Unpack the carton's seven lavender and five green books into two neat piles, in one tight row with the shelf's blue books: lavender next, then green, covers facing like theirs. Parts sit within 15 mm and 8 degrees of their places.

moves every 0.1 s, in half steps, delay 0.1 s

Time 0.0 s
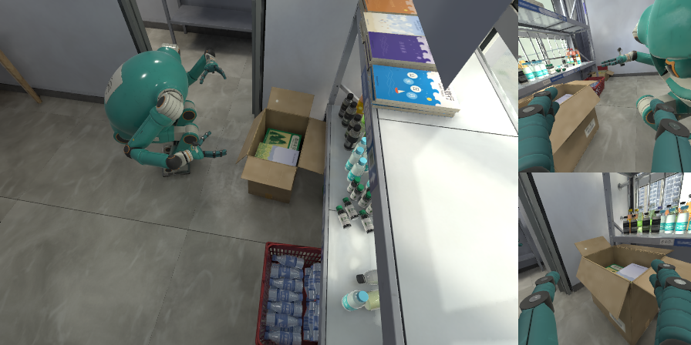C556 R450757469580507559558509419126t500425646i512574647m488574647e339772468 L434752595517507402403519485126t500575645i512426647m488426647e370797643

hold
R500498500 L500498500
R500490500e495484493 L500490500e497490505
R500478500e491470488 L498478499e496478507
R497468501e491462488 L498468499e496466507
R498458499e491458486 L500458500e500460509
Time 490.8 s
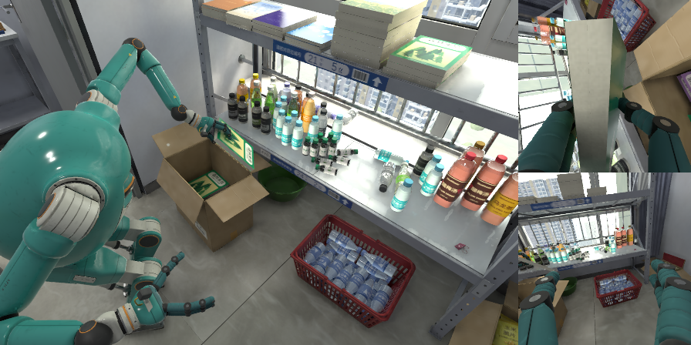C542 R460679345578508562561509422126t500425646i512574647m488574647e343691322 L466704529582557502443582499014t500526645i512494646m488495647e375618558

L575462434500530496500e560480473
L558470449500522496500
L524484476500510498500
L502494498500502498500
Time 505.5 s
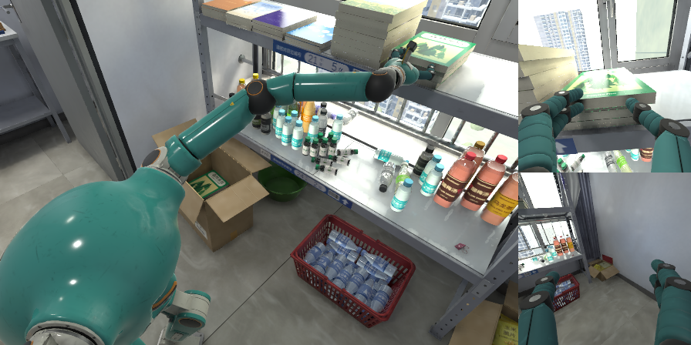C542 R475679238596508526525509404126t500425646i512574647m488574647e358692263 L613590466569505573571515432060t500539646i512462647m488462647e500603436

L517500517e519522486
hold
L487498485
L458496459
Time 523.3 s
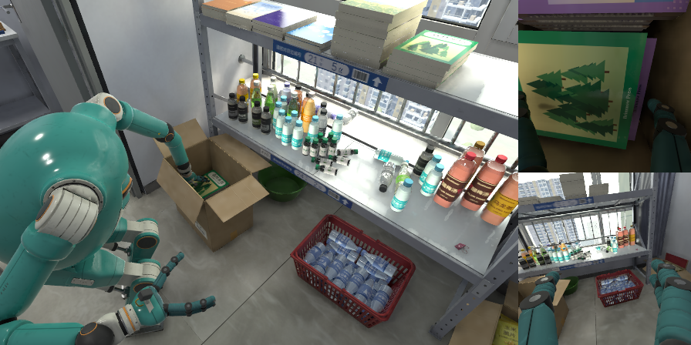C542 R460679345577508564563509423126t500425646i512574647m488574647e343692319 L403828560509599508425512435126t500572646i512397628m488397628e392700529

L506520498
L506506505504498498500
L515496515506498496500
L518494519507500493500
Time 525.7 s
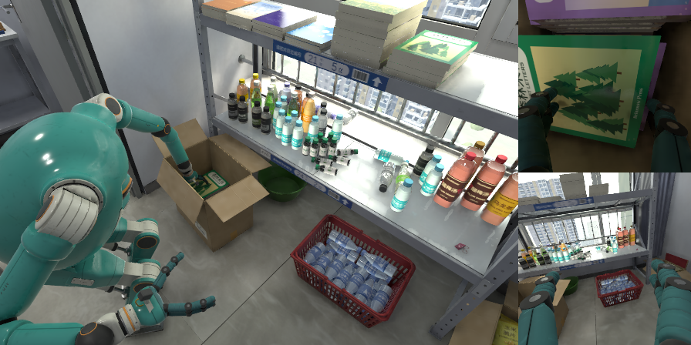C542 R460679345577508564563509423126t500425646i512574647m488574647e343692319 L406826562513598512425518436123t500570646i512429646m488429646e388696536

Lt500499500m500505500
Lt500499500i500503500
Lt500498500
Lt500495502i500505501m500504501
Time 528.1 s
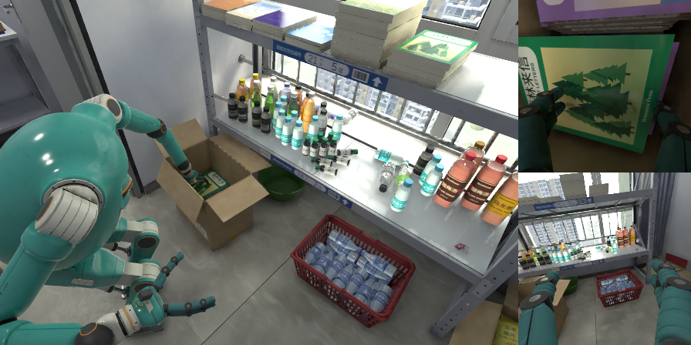C542 R460679345577508564563509423126t500425646i512574647m488574647e343692319 L407826564519597517426525437122t500573644i512435647m488434647e382698536

L530484524t500464505
L526474522507500491500t500463505
L526458520507498489500
L528444520507498489500t500462504
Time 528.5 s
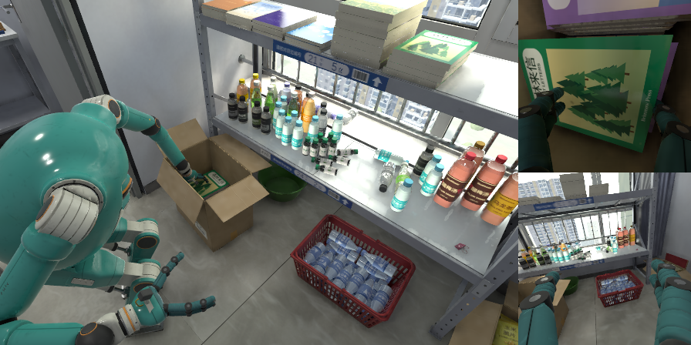C542 R460679345577508564563509423126t500425646i512574647m488574647e343692319 L407823564521596519427529438122t500573644i512435647m488434647e375696540

L530438522509500489500t500462504
L532434523509500487500t500461504
L536432525509500485500
L536432523514500481500t500461504
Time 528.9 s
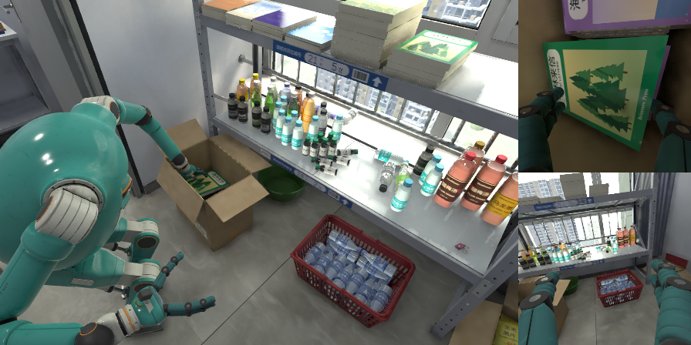C542 R460679345577508564563509423126t500425646i512574647m488574647e343692319 L408811565525594522428533439121t500572644i512435647m488434647e365688547

L538430523520500474500
L540430523522502470500t500461503
L542432525524502470500t500461503
L544438524524500470500t500461503
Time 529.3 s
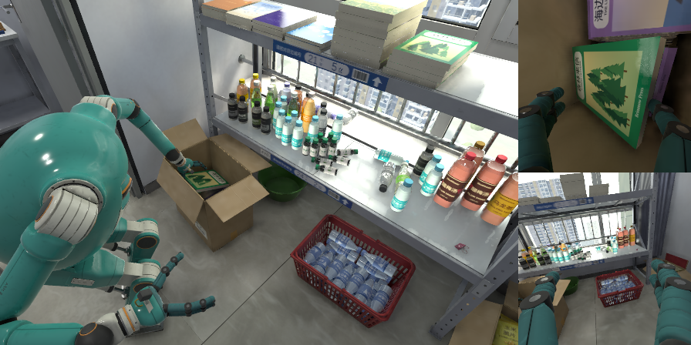C542 R460679345577508564563509423126t500425646i512574647m488574647e343692319 L409798566535589530432546443119t500570645i512435647m488434647e352682551

L546444526524500470500
L546456526522500470500
L544466524522500470500t500463502
L542472523523500468500t500464502
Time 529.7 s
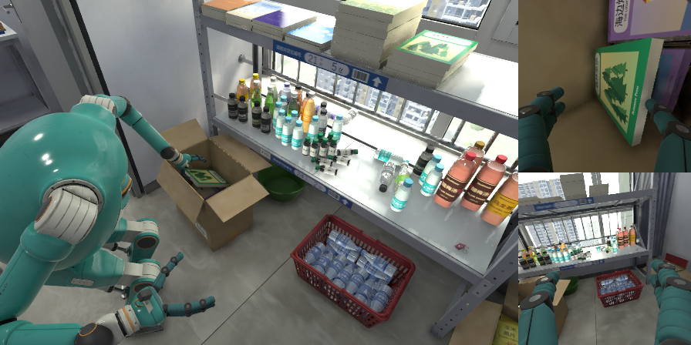C542 R460679344577508564563509423126t500425646i512574647m488574647e343692319 L410788567544581539438558448116t500567645i512435647m488434647e343679551

L542474523523500466500
L546474524525500466500t500468502e471548462
L548470526527500464500t500471503
L550468526531500459500t500474503
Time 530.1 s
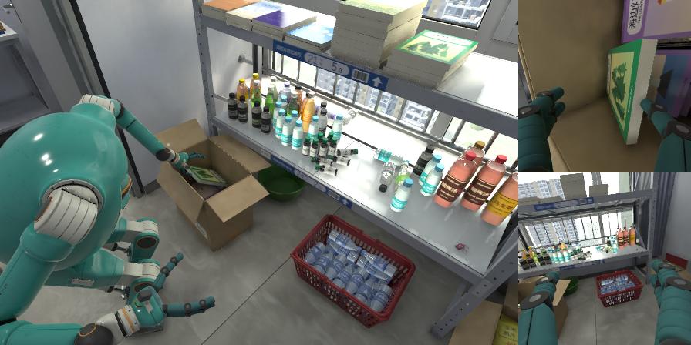C542 R460680344577508564563509423126t500425646i512574647m488574647e343692319 L410781568554570547446571456107t500559645i512434647m488434647e334681547

L548472526530500455500t500478504
L498508502496500502500t500484503i500501500m500502500e504498504
Lt500499501
Lt500516499m500501500
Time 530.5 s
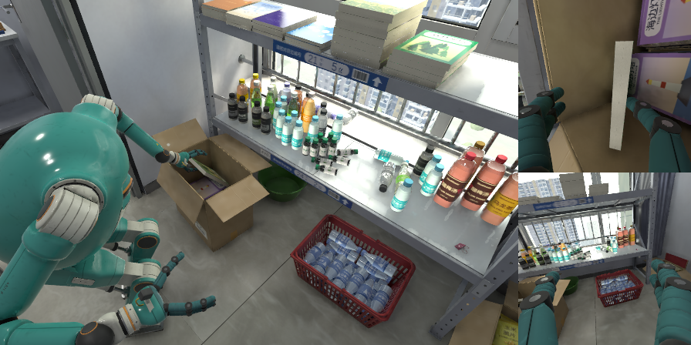C542 R460679345577508564563509423126t500425646i512574647m488574647e343692319 L413780569557566549448575459087t500540649i512435647m488435647e333684545

L500500496502500500500t500521497
L502498500t500520496
Lt500514496
Lt500508497
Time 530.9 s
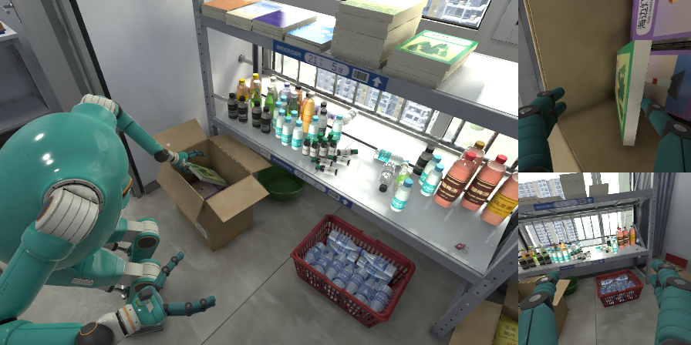C542 R460679345577508564563509423126t500425646i512574647m488574647e343692319 L411780568556567548447574459111t500564646i512435647m488436647e333682546

hold
hold
hold
Lt500496502
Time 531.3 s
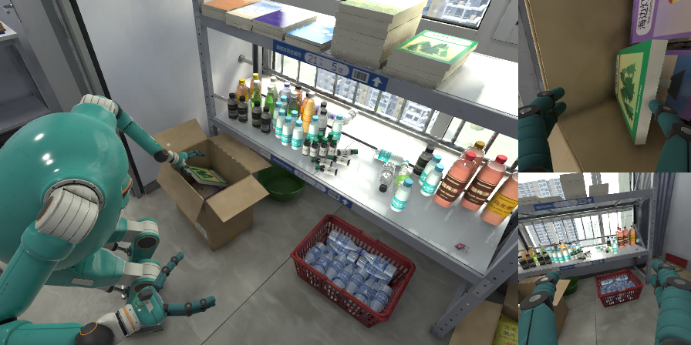C542 R460679345577508564563509423126t500425646i512574647m488574647e343692319 L411780568556567549447574459118t500571643i512435647m488436647e333682546

Lt500496502
Lt500496502
hold
hold
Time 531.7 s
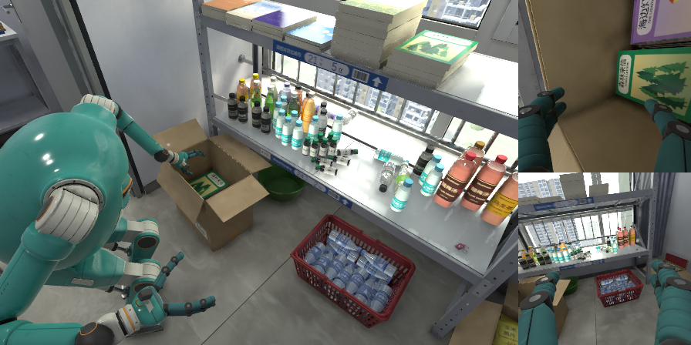C542 R460679345577508564563509423126t500425646i512574647m488574647e343692319 L411780568556567549447574459113t500566645i512435647m488436647e333682546

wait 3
L498524496491500509500t500505500i500495500m500495500
L494550495481498518500t500506500i500494500m500493500
L492560495478498520500
L491560493480498522500
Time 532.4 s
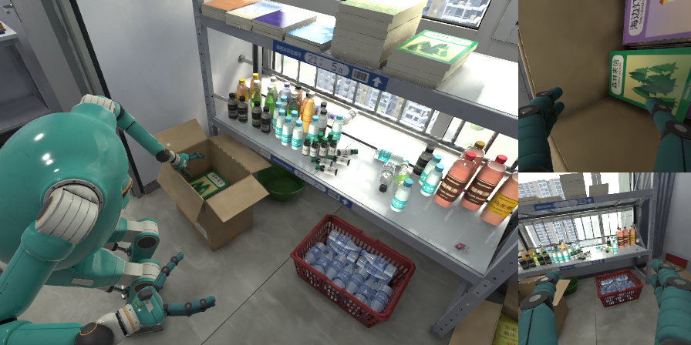C542 R460679345577508564563509423126t500425646i512574647m488574647e343692319 L411785568552573544443568454121t500570646i512431647m488431647e336682547

L492560495480498524500t500501500i500499500e561502515
L492558495480498526500
L492558497482498526500
L489558493482498524500
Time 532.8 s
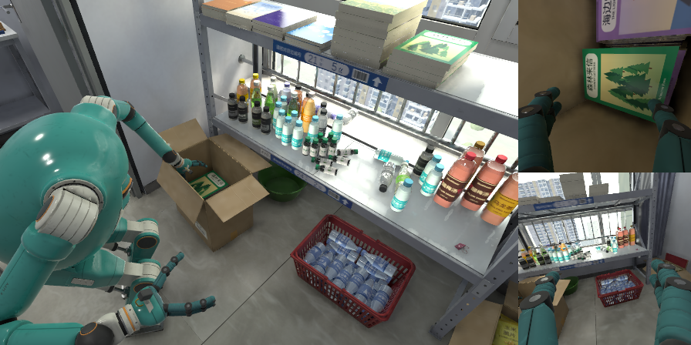C542 R460679345577508564563509423126t500425646i512574647m488574647e343692319 L409799565538587532434549444126t500572645i512429647m488429647e348684549

L491552493482498522500
L494544497484498519500
L496530498489500513500e558502497
L498516498495500506500
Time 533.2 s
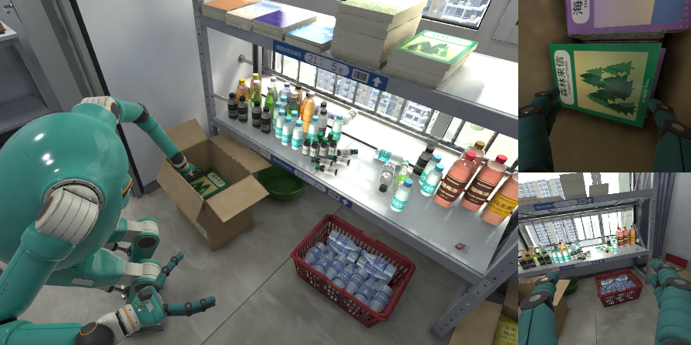C542 R460679345577508564563509423126t500425646i512574647m488574647e343692319 L407811564523595520428531438126t500572645i512429647m488429647e363687548

L498508498496498504500
hold
hold
L500500500
